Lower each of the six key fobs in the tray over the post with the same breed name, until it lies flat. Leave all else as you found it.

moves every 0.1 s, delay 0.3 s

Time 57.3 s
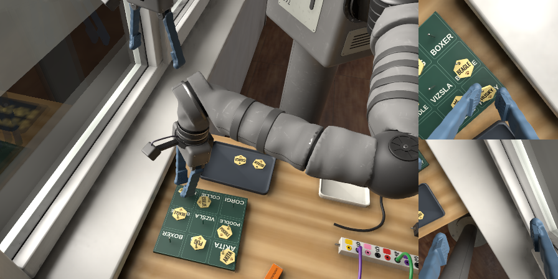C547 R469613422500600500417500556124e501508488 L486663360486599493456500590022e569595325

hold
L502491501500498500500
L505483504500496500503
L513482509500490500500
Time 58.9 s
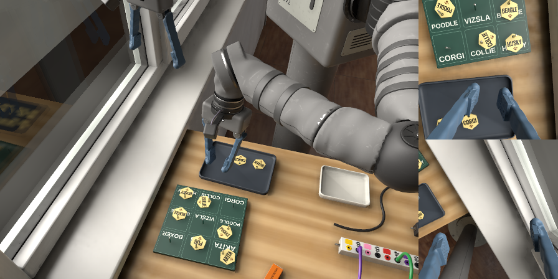C547 R469613422500600500417500556124e501508488 L508658375491599487413499550028e571588323

L526511519500480499500
L519517514500486499500
L510519508501492500500
L504515503
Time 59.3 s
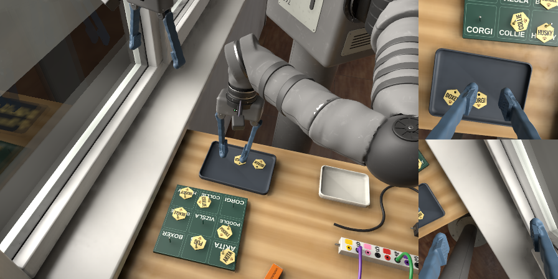C547 R469613422500600500417500556124e501508488 L517659382495599485404500526033e568586324

hold
L500502500500500500500
L500500500
hold
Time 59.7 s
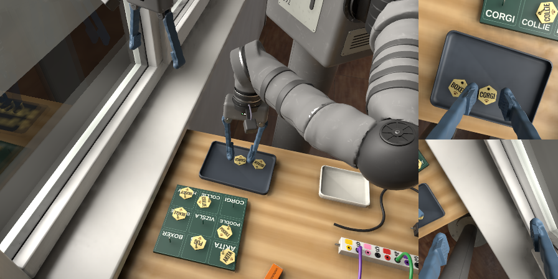C547 R469613422500600500417500556124e501508488 L521665385497599485401500517033e566589325

L500501500
L500505500
L499511501
L499513501
L499512501
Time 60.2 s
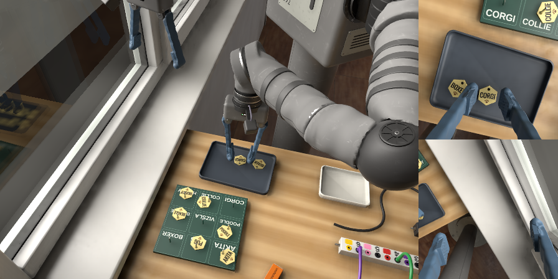C547 R469613422500600500417500556124e501508488 L521665385497599485401500517033e566589325

L500508500500499500500
hold
L500505500500499500490
hold
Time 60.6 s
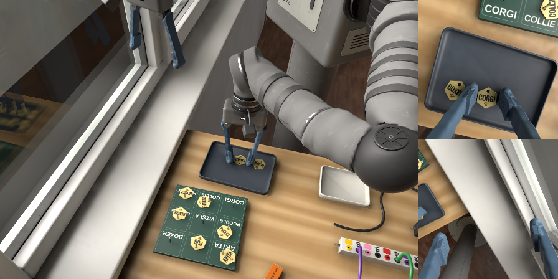C547 R469613422500600500417500556124e501508488 L521668386497599485401500517033e566592325

hold
hold
hold
L500505500500500500500
L500503500
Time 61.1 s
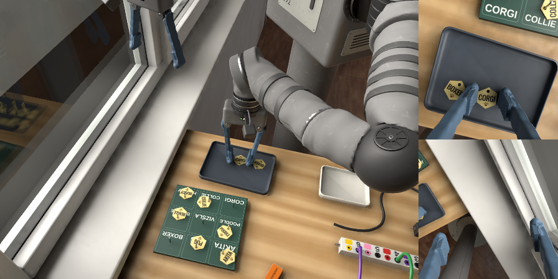C547 R469613422500600500417500556124e501508488 L521669386497599485401500516026e566592325

L500494500500500500497
L500484498
L499474492500503500500
L498472484500506500500
L496480471500511500500
L494489460500514500500
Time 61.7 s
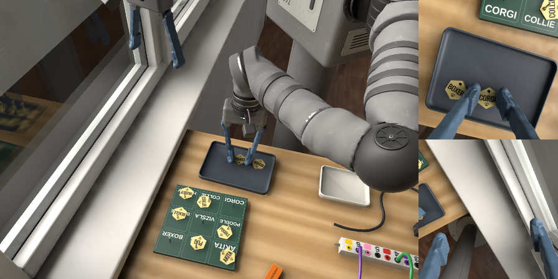C547 R469613422500600500417500556124e501508488 L521667386497599485401500516026e566590325

L492497450500518499500
L491499445499520500500
L491500446499520500500
L493500450499519500500
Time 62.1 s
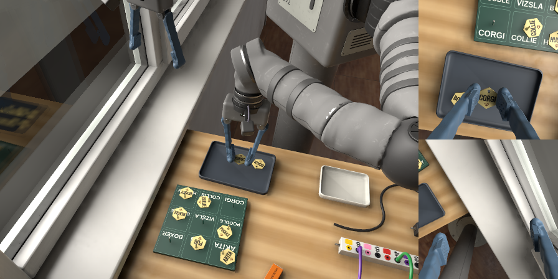C547 R469613422500600500417500556124e501508488 L520659377496599485404500527026e575586322

L495503461499514500500
L497506474500510501500
L498506487500505501500
hold
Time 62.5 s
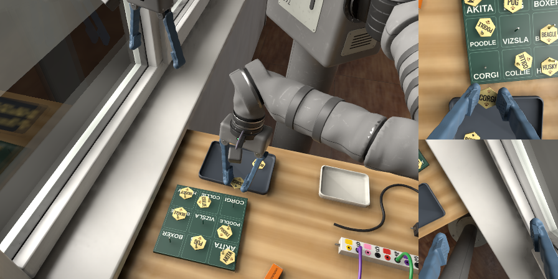C547 R469613422500600500417500556124e501508488 L517659359493599487412500548026e589586320

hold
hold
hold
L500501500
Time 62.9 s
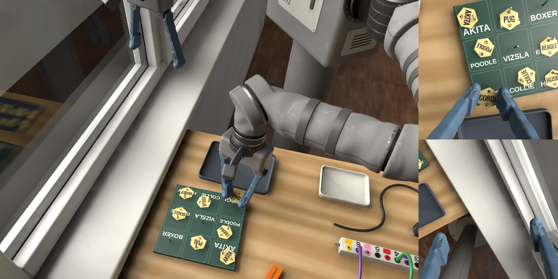C547 R469613422500600500417500556124e501508488 L516661352491599487417500556026e594587320

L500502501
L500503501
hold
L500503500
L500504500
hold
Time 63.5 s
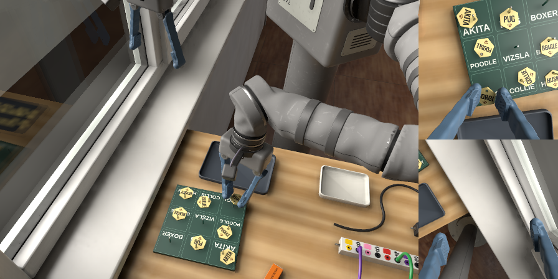C547 R469613422500600500417500556124e501508488 L516661352491599487417500556023e594587320

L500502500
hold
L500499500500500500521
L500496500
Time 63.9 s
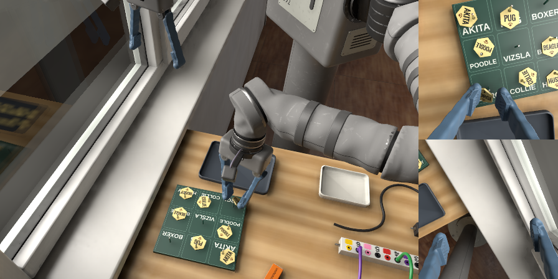C547 R469613422500600500417500556124e501508488 L516663352491599487417500556023e593588320

L500494500499502501500
L500495500495507504500
L500497499492512506500
L500498500491513507500
L500499500492512507500
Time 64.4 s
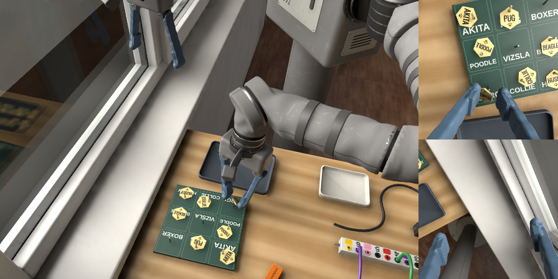C547 R469613422500600500417500556124e501508488 L516662352491599487417500556034e594587320

L499499500493510506500
L500499499494510506500
L500500500494510506500
L500500500495510507500
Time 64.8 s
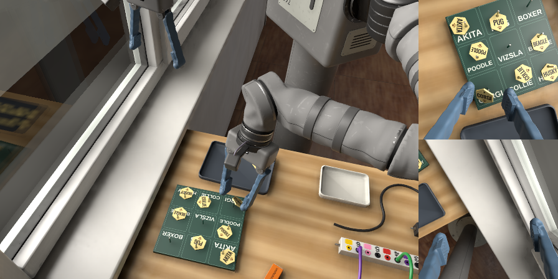C547 R469613422500600500417500556124e501508488 L516661352481596479426500567044e597588320

L500500500495510507500
L500500500495510507500
L500500500495510507500
L500501500495510507500
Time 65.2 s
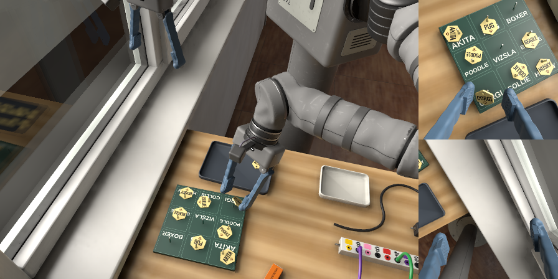C547 R469613422500600500417500556124e501508488 L516661352472593475434500575044e601588320

L500501500495510508500
L500502500495510508500
L500504500495511509500
L501506500496511508500
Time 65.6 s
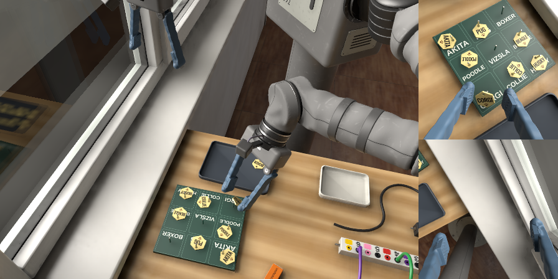C547 R469613422500600500417500556124e501508488 L516661352461588474444500583044e607588320

L501505500497508506500
hold
hold
hold
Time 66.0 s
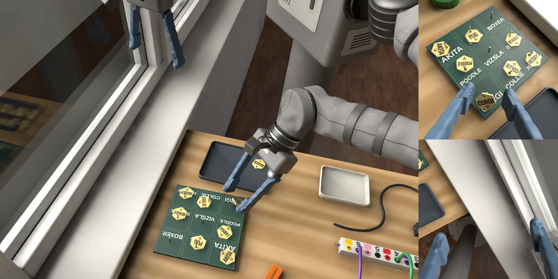C547 R469613422500600500417500556124e501508488 L516662352450583474455500589044e614588321

L500503500
L500505499
L501506499
L501504499
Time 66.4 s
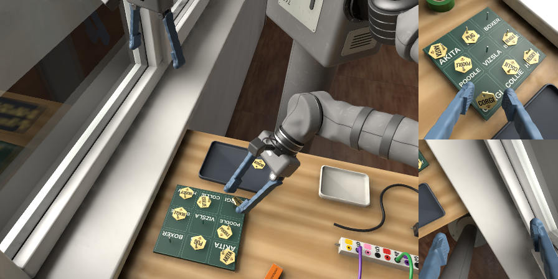C547 R469613422500600500417500556124e501508488 L516663352447581475458500591044e616587322

hold
hold
hold
L500500501500500500486
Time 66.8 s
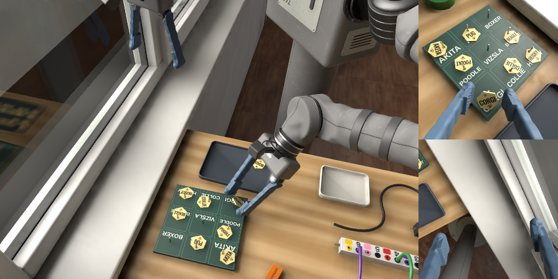C547 R469613422500600500417500556124e501508488 L516664352447581475458500591044e616588322

hold
hold
hold
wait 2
L499498499502500496496
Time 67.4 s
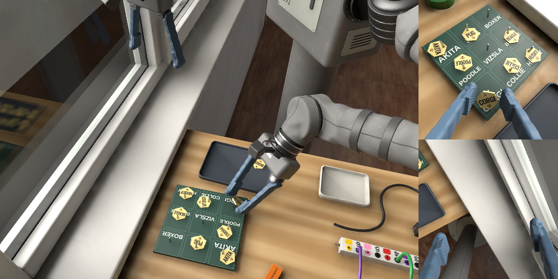C547 R469613422500600500417500556124e501508488 L516664352447581475458500591033e616588322

L499494499505500490500
L498491499508500483500
L498492500509500480500
L498495502510500478500
L498497502510500478500
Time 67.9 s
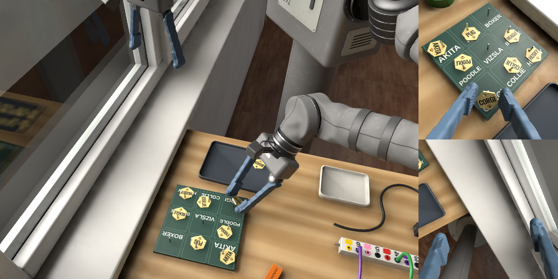C547 R469613422500600500417500556124e501508488 L516664352450583477458500591033e615587321

L498498502510500478500
L499499501510500478500
L499501502510500478500
L499502501509500480500e462497501
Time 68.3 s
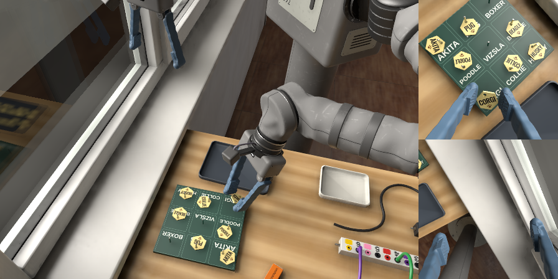C547 R469613422500600500417500556124e501508488 L515662352472595487458500591033e606587320

L499502501507500484500
hold
hold
hold
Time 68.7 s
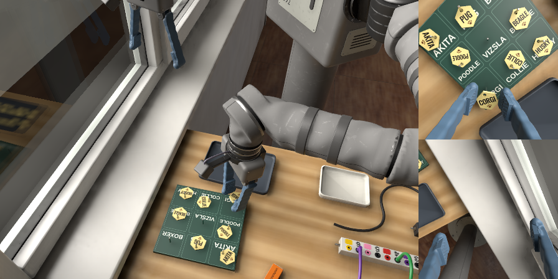C547 R469613422500600500417500556124e501508488 L515662352497600499458500591033e593587320

hold
L500501501
L501502501
L502503501
L501504501
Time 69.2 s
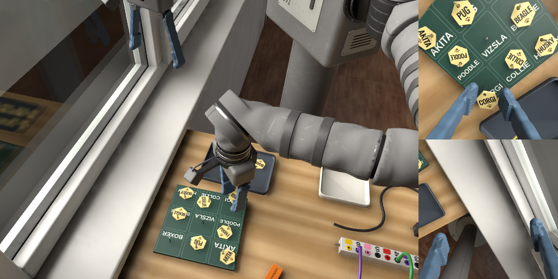C547 R469613422500600500417500556124e501508488 L515662352505600502458500591033e588586320

L501505500
L500505500
L500505500
L500505500
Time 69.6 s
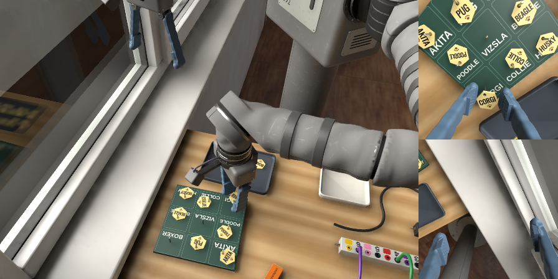C547 R469613422500600500417500556124e501508488 L515663353504600502458500591033e589587320

L500505500
L500506500
L500506500
L500506500
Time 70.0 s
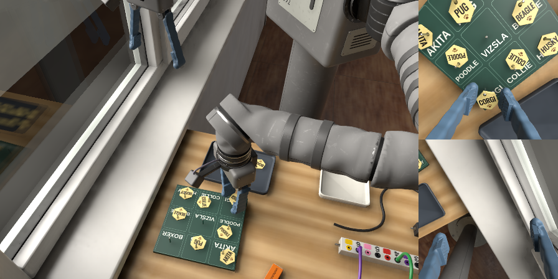C547 R469613422500600500417500556124e501508488 L515665353504600502458500591033e589587320

L500505500
hold
hold
L500500500
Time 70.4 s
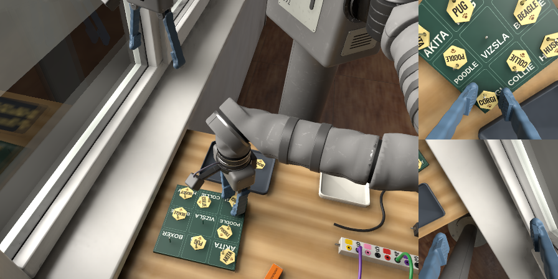C547 R469613422500600500417500556124e501508488 L515667353505600502458500591033e588588320

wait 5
L500500500500500500511
L500498500
L500489500
L501479501500498500506
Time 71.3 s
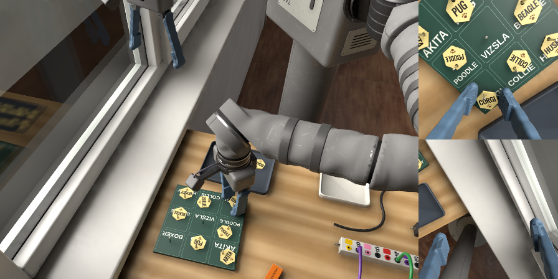C547 R469613422500600500417500556124e501508488 L515667353504600502458500591033e588588320

L505477508499487501500
L510481516498475502497
L514489523497464504500
L516495526496459504500
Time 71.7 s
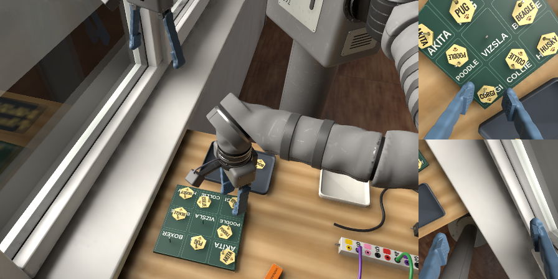C547 R469613422500600500417500556124e501508488 L515663353504600502456500590044e589587320

L518498527496457504500
L518499528496457503496
L518500529496457502500
L518500529495457502500
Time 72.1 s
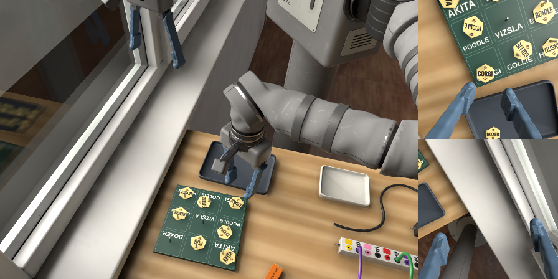C547 R469613422500600500417500556124e501508488 L520659360499600499424500564041e592584319

L518500530495456501500
L519500530495456500497
L518503530495456499500
L518508529495459498500e459493508
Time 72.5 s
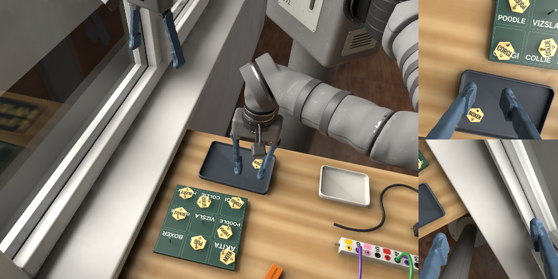C547 R469613422500600500417500556124e501508488 L526659370498600492402500518037e589584319

L514514522496469498500
L509518514498480499500
L504515506
hold
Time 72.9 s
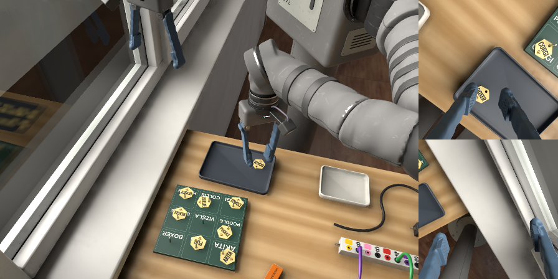C547 R469613422500600500417500556124e501508488 L532660381504599487405500469034e578582321

hold
L500500500500500500500
L500500500
hold
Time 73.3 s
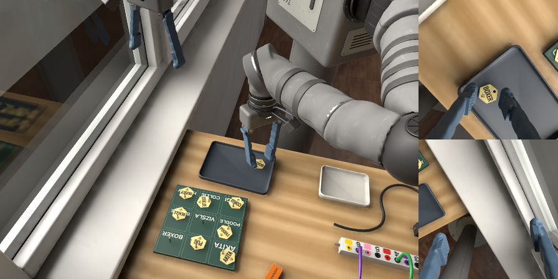C547 R469613422500600500417500556124e501508488 L534665383507599486410500457034e572583322

L500501500
L499506500
L498511500
L498513500
L499512500
L500508500
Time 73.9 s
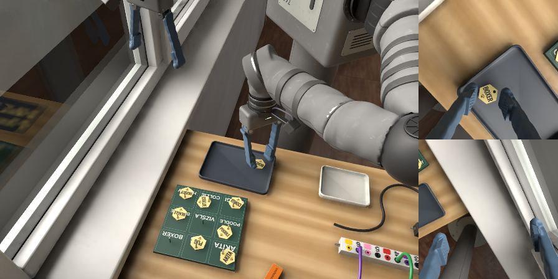C547 R469613422500600500417500556124e501508488 L534666383507599486410500457034e572584323

hold
L500505500500500500490
hold
hold
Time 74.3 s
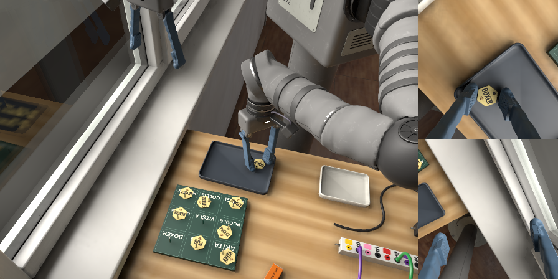C547 R469613422500600500417500556124e501508488 L533669383506599486410500457034e572586323

hold
hold
L500505499500499500496
L500499499
L500489499
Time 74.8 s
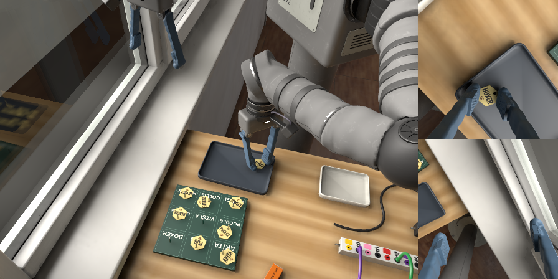C547 R469613422500600500417500556124e501508488 L533669383506599486410500457026e572586323

L497479496499501500500
L492471492
L483475483500504499500
L474485473500505499500
